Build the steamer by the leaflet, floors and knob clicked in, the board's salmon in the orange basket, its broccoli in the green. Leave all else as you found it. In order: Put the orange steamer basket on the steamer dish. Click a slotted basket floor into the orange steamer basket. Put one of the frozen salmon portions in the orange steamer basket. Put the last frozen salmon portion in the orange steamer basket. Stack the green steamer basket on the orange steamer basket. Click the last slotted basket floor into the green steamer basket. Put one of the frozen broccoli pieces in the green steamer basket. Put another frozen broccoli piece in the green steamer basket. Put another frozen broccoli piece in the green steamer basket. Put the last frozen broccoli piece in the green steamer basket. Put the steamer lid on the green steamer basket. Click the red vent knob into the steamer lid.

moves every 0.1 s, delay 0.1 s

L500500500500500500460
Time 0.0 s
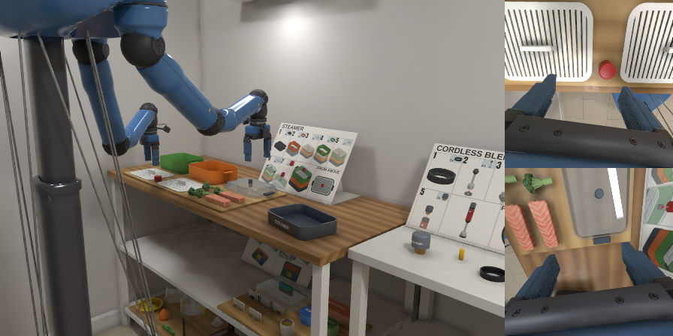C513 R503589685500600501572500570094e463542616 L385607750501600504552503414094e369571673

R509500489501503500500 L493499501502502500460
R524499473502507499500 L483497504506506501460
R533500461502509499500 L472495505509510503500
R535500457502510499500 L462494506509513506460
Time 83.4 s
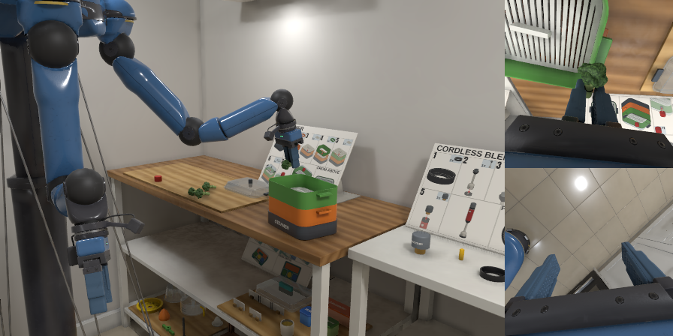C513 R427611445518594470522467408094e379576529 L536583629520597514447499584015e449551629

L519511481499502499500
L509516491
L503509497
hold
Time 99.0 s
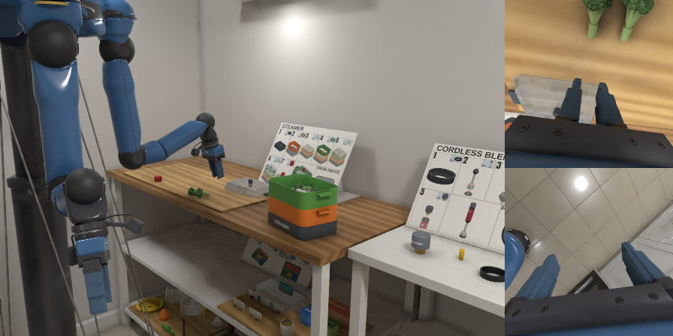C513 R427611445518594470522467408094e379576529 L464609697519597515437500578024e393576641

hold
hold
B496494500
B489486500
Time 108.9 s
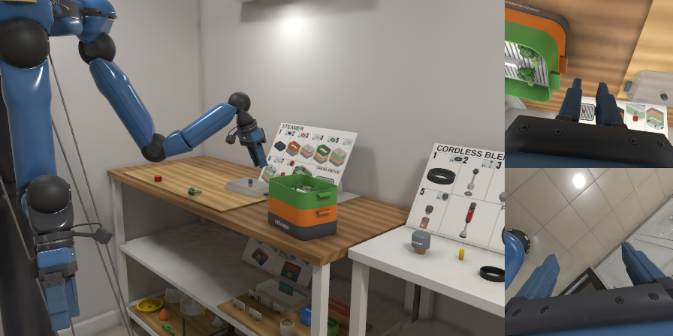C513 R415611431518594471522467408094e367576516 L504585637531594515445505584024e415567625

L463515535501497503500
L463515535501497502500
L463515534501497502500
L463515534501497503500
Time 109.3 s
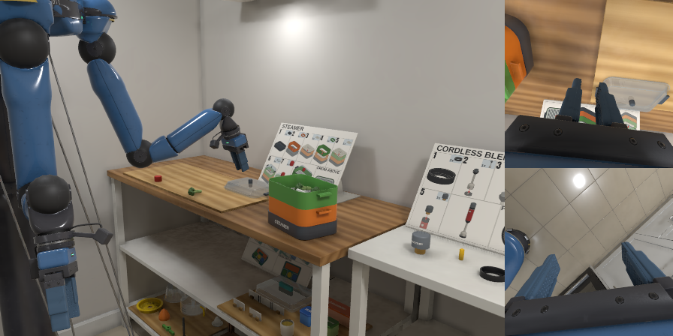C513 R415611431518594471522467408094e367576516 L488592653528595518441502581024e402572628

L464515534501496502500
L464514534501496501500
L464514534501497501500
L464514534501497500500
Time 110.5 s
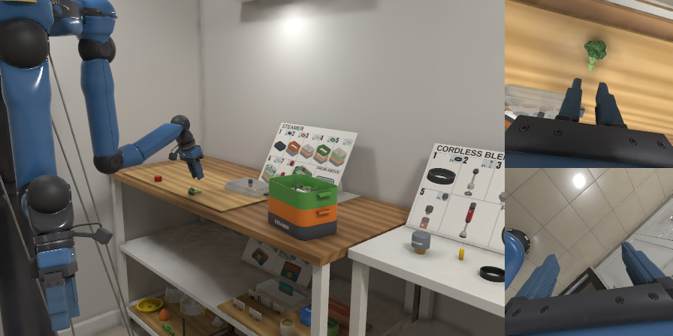C513 R415611431518594471522467408094e367576516 L443610694525594523431501572024e376576625

hold
hold
L500500500
L500503500500500500505
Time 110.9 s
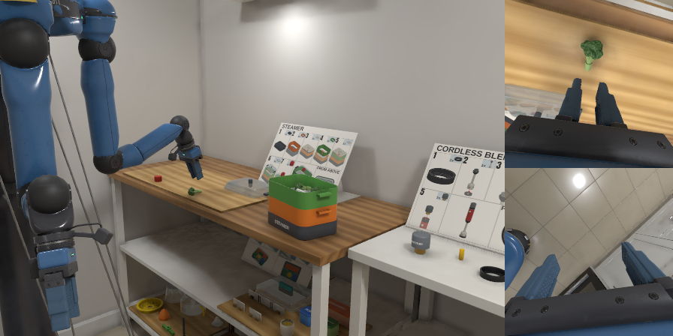C513 R415611431518594471522467408094e367576516 L443610695525594523431500572024e376576625

L501516499
L502529497500499500500
L502533498
L501529499
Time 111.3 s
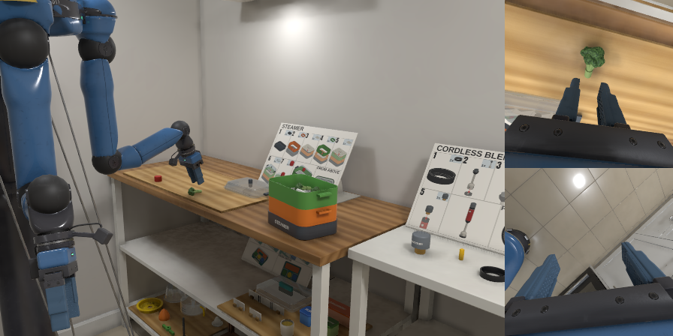C513 R415611431518594470522467408094e367576516 L443617694524594523430500572029e375576623

L499517499
L499505500
hold
hold
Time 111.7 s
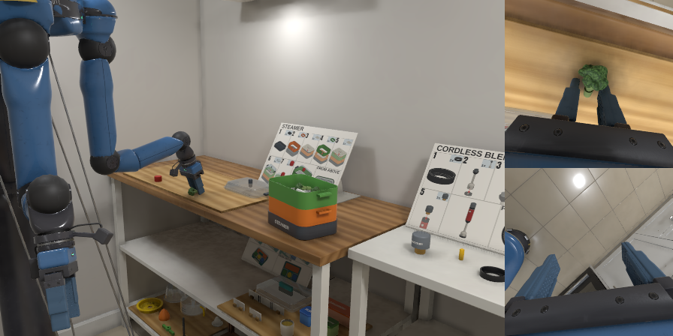C513 R415611431518594470522467408094e367576516 L444625694524594524430500572029e374576622

L500499500500500500471
hold
L500500500
hold
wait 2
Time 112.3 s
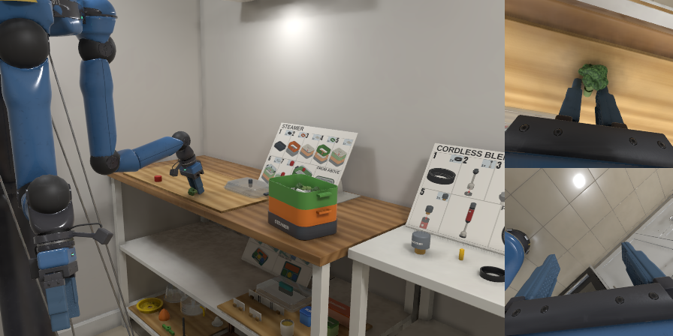C513 R415611431518594470522467408094e367576516 L444625694524594524430500572016e374576622

L502499498
L511494488500504501500
L521487476500509502500
L529482468499511502500
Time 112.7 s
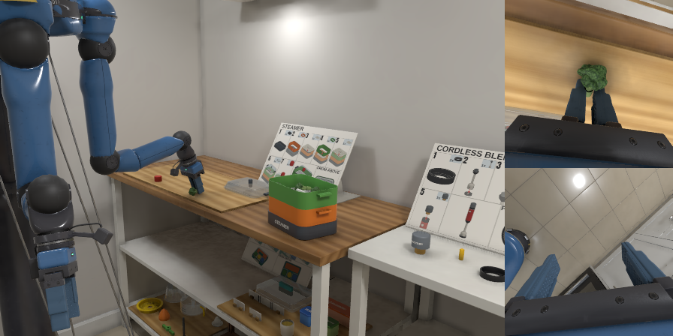C513 R415611431518594470522467408094e367576516 L447623690524594523433499574015e375576623

L533481464499512502500
L535481462499513502500
L535480461498514501500
L535480462498514501500
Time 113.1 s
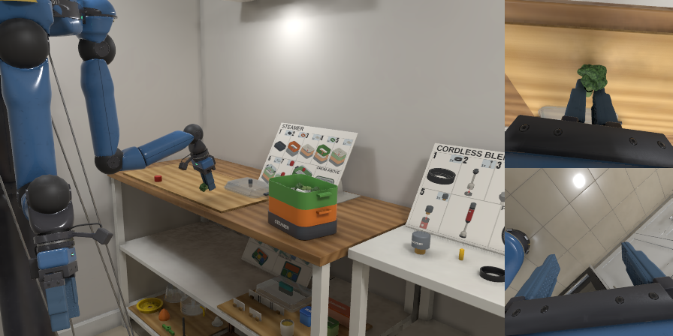C513 R415611431518594470522467408094e367576516 L459616676525595518446498584015e378576625

L535480462498513501500
L535480461499513501500
L535480461499514501500
L534480462498514501500
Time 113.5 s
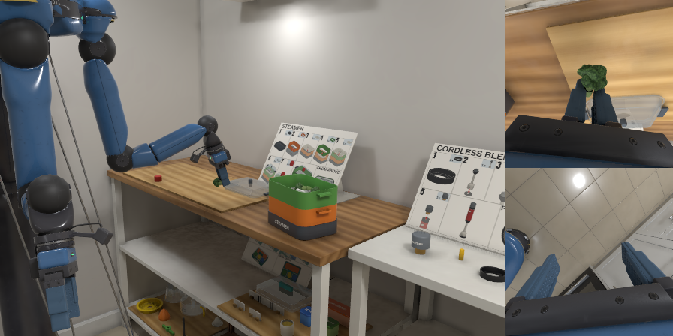C513 R415611431518594470522467408094e367576516 L477606657526596511467498594015e391575628

L534480462498513500500
L535479462499513500500
L535479462499514500500
L534480462499513500500
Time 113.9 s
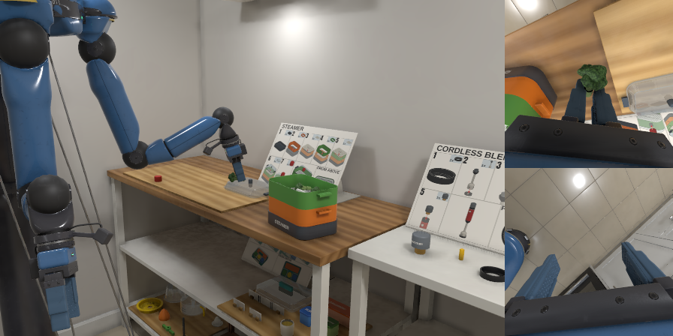C513 R415611431518594470522467408094e367576516 L490598643527596505484499599015e402572627

L534480462499513499500
L534480462499513499500
L534479462499513499500
L534479462499513498500
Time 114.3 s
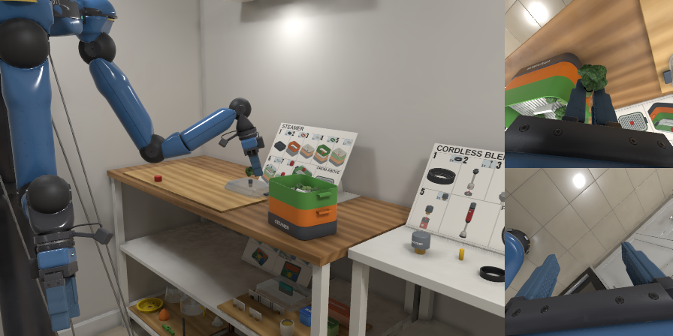C513 R415611431518594470522467408094e367576516 L506589626527596498505500600015e417566624

L534479462499514498500
L534480462499514498500
L534480463500513498500
L534481462500513498500
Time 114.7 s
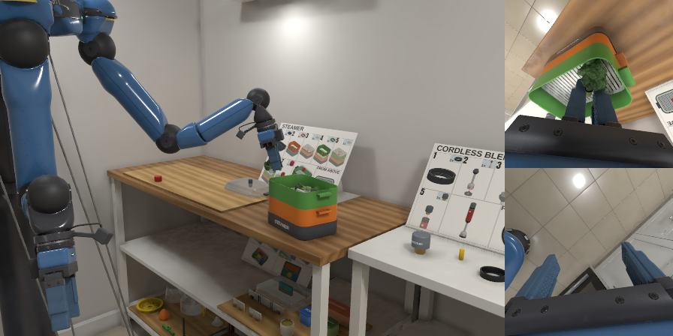C513 R415611431518594470522467408094e367576516 L521580609528596492525501597015e432556619

L534485462499513497500
L533498463499512497500
L530513467499511497500
L518525480499507498500
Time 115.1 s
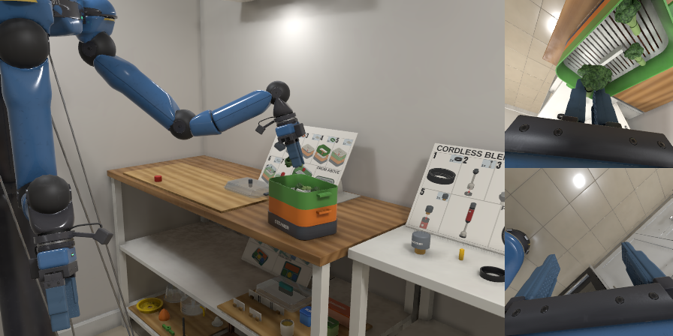C513 R415611431518594470522467408094e367576516 L536575592529595486544500590015e444543612

L507530494500503499500
L501521500
L499507502500500499500
hold
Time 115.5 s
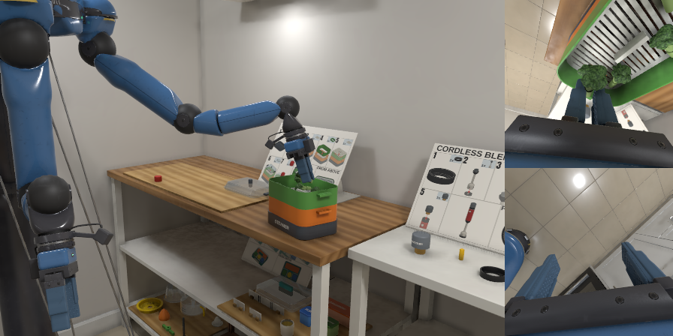C513 R415611431518594471522467408094e367577516 L542586586529594483550500587015e446540610

hold
hold
hold
L500501500
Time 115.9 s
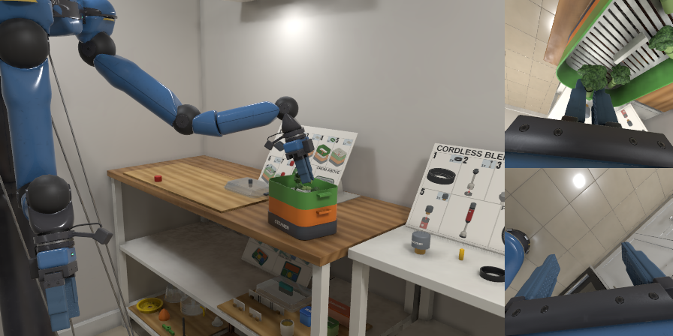C513 R415611431518594471522467408094e367576516 L541586587530594483550500587015e446540610

hold
hold
hold
L500515500
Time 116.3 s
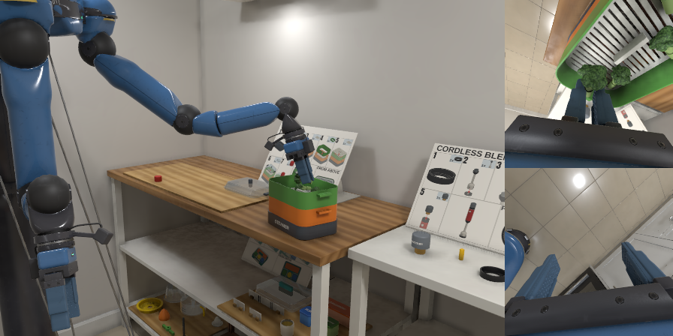C513 R415611431518594470522467408094e367576516 L541586587529594483550500587015e446540610

L500530500
L500533501
L500527501
L499516501
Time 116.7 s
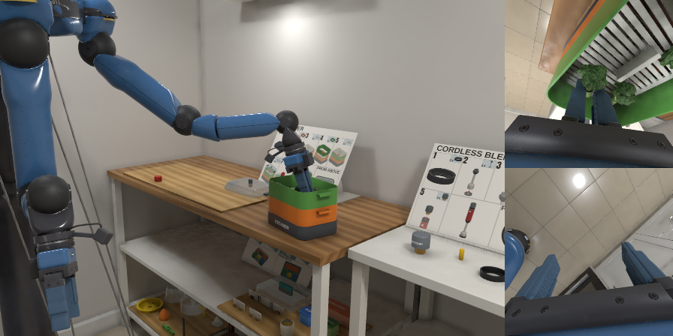C513 R415611431518594471522467408094e367576516 L542598587529594483550500587015e446541610

L499505500
hold
hold
hold
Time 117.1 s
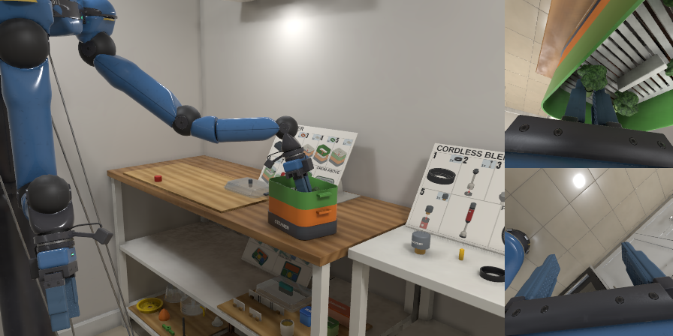C513 R415611431518594470522467408094e367576516 L541601587529594483550500587015e445541610

hold
L500498500
L500498500
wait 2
L500500500499500500510
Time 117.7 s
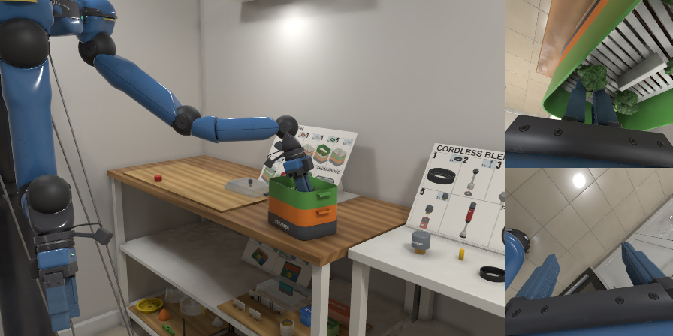C513 R415611431518594470522467408094e367576516 L541600587529594483550500587015e445541610

L500500500499500500509
hold
hold
hold
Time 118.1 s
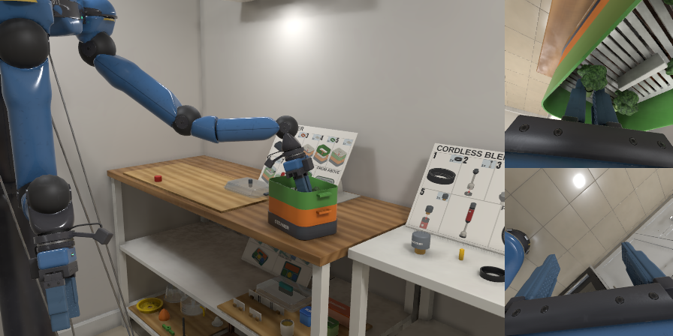C513 R415611431518594470522467408094e367576516 L542600587529594483550500587017e445541611

hold
L500490500
L500473500
L499458501
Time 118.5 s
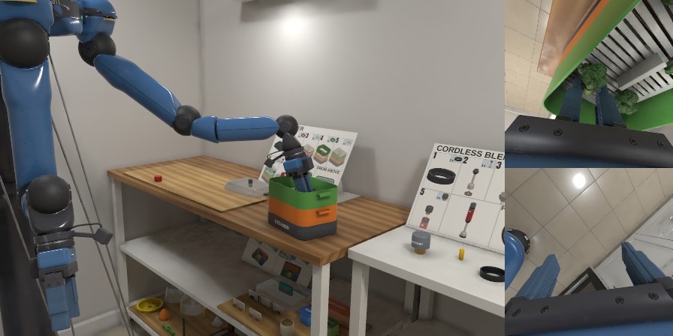C513 R415611431518594471522467408094e367576516 L542599587529594483550500587024e445541611

L499450503500499499500
L495458514500496498500
L488477532500492499500
L484495546500489500500
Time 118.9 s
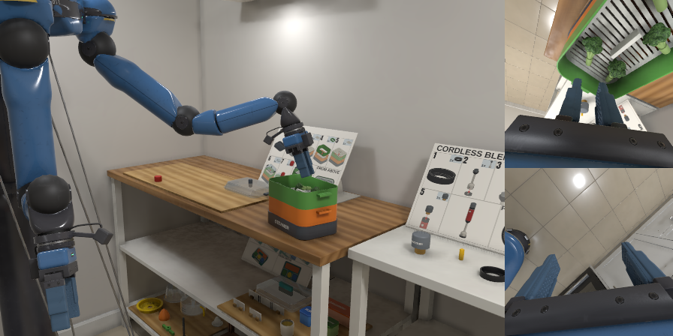C513 R415611431518594471522467408094e367576516 L541580589532593483548499588024e445542611

L482506552500488500500
L480512553500488501500
L480513552501488502500
L481512551501488501500
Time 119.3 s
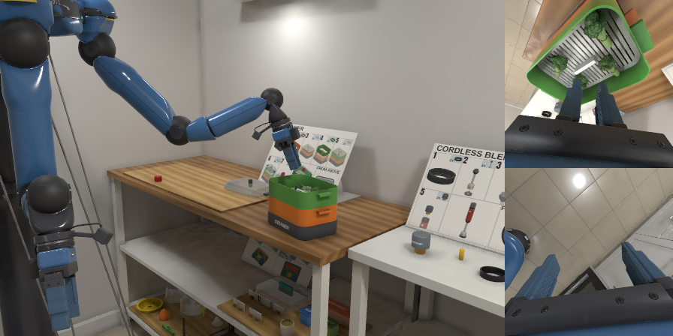C513 R415611431518594471522467408094e367577516 L533580611534593489532500595024e437552620

L481512550500488501500
L480512551500488501500
L480511552501488501500
L480511552501488501500
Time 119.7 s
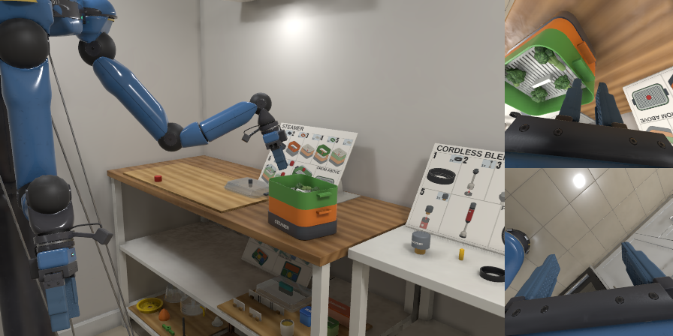C513 R415611431518594471522467408094e367576516 L524586633534594495514500599024e429558628

L481512551500488501500
L481512550500488501500
L481511550500487500500
L480511551500487500500
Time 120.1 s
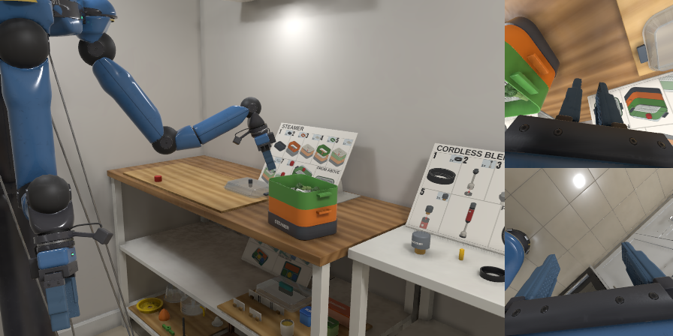C513 R415611431518594471522467408094e367576516 L515591656533594502495500600024e423562636

L480512551501488501500
L481511551501488500500
L480511551500488499500
L480513551500488499500
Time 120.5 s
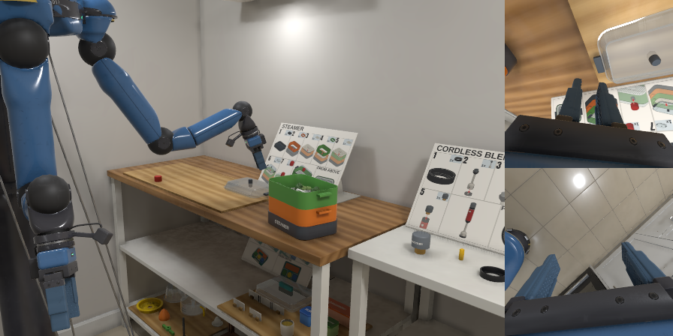C513 R415611431518594471522467408094e367576516 L507596679532594508476500597024e418563642

L481514550500488499500
L484516544501490498500
L488520533501492498500
L492517519501495499500
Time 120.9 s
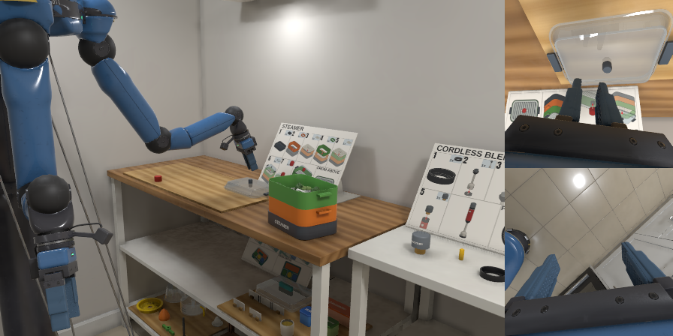C513 R415611431518594471522467408094e367576516 L498603700532594514460501592024e414563649

L497507507
hold
L500500499
hold
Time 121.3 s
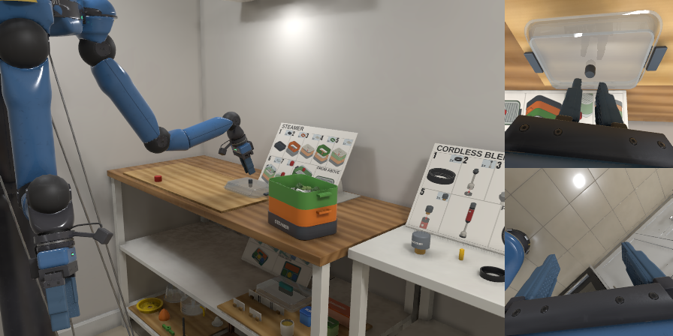C513 R415611431518594470522467408094e367576516 L496607705533593516456500590024e413563650

L500505500500500500512
L500514500
L500520500
L500521500500500501500
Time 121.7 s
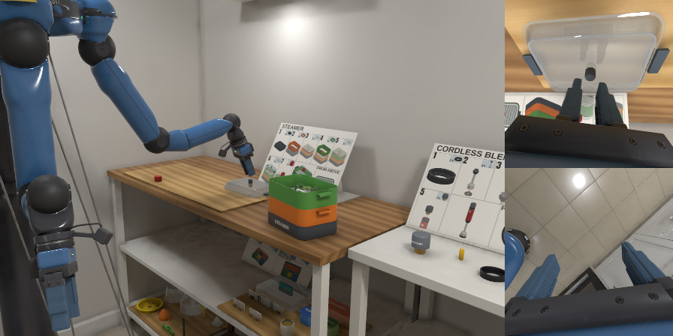C513 R415611431518594470522467408094e367576516 L496610705533593516456500590024e412564650

L500515500
L500506500
hold
hold
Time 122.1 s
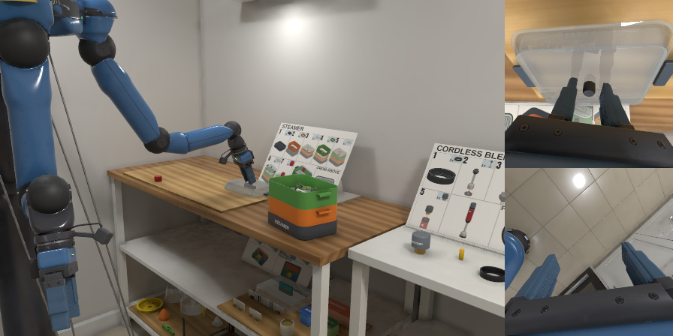C513 R415611431518594470522467408094e367576516 L496617705532594516456500590036e413564650

hold
L500500500
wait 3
L500499500500500500464
hold
hold
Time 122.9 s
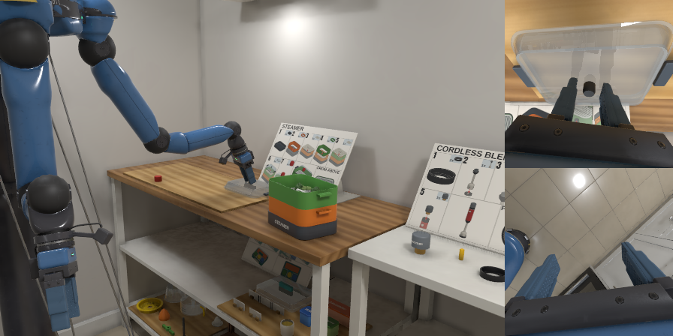C513 R415611431518594470522467408094e367576516 L496617705532594516456500590036e413564650

hold
hold
hold
L500492500
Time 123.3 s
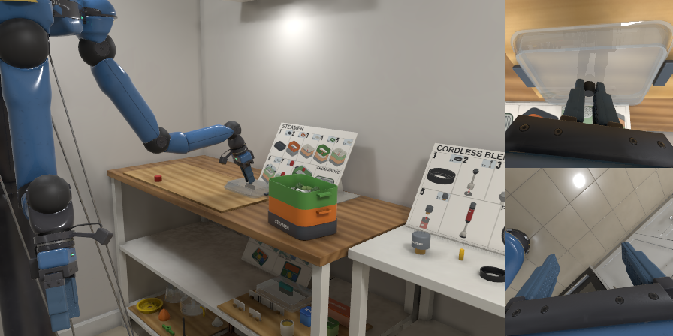C513 R415611431518594470522467408094e367576516 L496617705532594516456500590017e413564650

L500476500
L500461499
L501453496
L503451490
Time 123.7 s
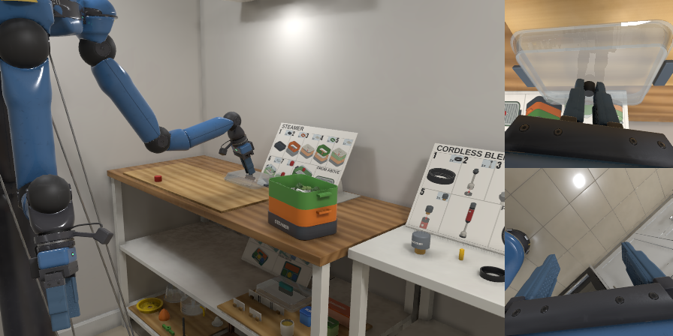C513 R415611431518594470522467408094e367576516 L497605705532593516456500590017e413563650

L507453483500501500500
L511459474500502500500
L515467465500502500500
L518476457499502500500
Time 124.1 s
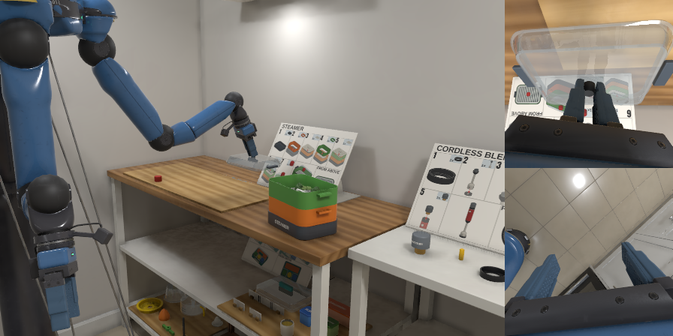C513 R415611431518594470522467408094e367576516 L500586696532593516457500590017e417561649

L519484454499503500500
L519489453500503500500
L519491453500503500500
L519491453500503500500
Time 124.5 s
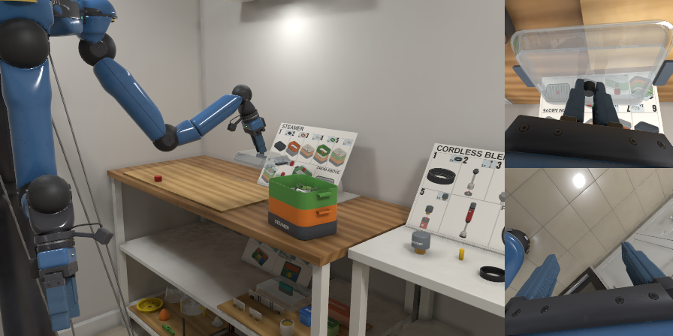C513 R415611431518594470522467408094e367576516 L509579676532594514461500592017e422560643

L519492453500503500500
L519492453
L519491453500502499500
L519491453500503499500
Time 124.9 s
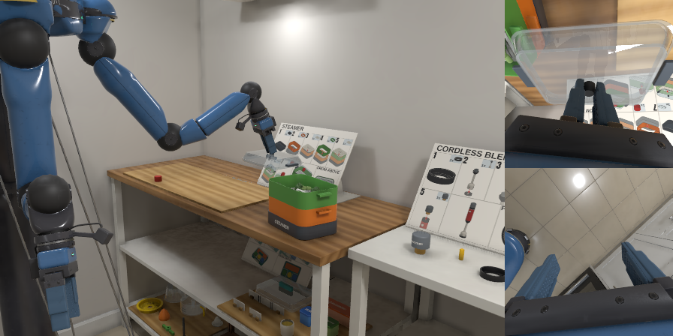C513 R415611431518594470522467408094e367576516 L517576655533594513464500593017e428558634

L519491453499503500500
L519491453499503500500
L519491453500503500500
L519492453500503500500
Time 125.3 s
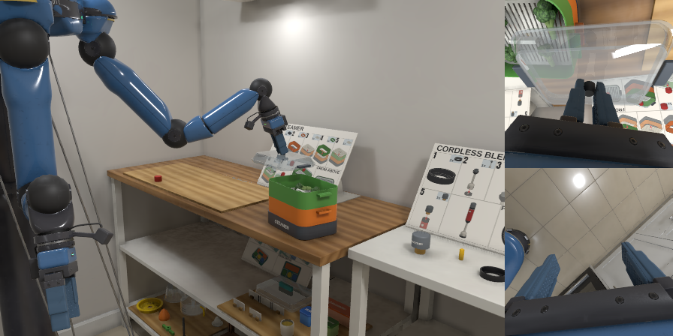C513 R415611431518594470522467408094e367576516 L526572634533594511468500595017e434554626

L519492453500503499500
L519495453
L518500454500502500500
L515509462500503500500
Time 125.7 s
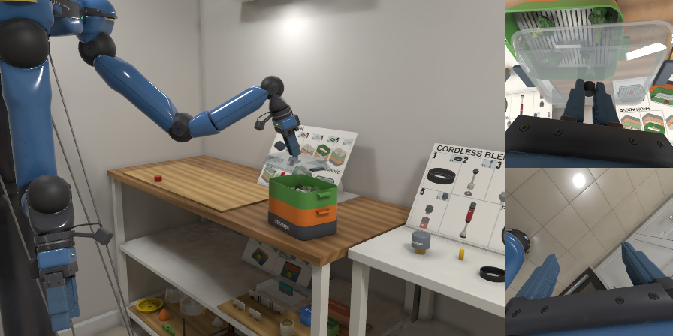C513 R415611431518594470522467408094e367576516 L535570613534593511471500596017e441548616

L509519476
L504520489
hold
hold
